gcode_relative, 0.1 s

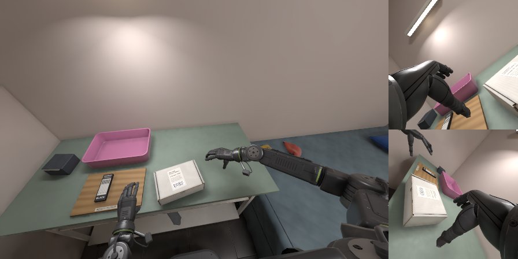R 476 -173 188, 16 30 -94, 44 83 34, 81, tips 12 -11 103, 18 89 104, 3 89 105, -11 90 102, -24 88 86. L 377 193 178, 70 2 -71, -71 -2 -70, 81, tips 13 11 103, 18 -90 104, 4 -89 105, -11 -90 102, -23 -86 87. Base. Head -9 43. Camera 134 -13 756, 72 -11 -68, -15 -99 0

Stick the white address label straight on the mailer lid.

M2
